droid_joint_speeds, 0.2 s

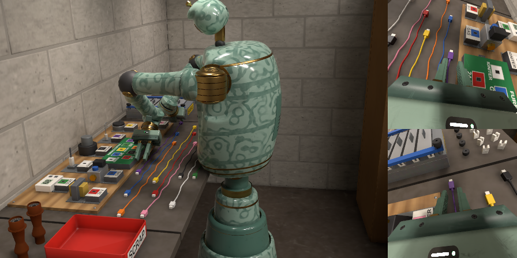R joints 87 57 -121 119 110 -149 44, 341 -440 43, -3 -82 -58, -100 4 0, 23. L joints 97 -12 -130 87 147 -131 53, 362 100 45, 3 82 -58, 100 -3 1, 23. Torso joints 363. Base. Camera -165 1532 641, 20 -93 -31, -98 -20 -4

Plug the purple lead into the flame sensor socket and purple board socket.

[-0.06, 0.06, 0.05, -0.02, -0.10, 0.03, -0.10, 0.79, -0.01, 0.04, -0.01, 0.06, -0.04, 0.03, 0.01, 0.79, 0.000, 0.000, 0.000, 0.00]
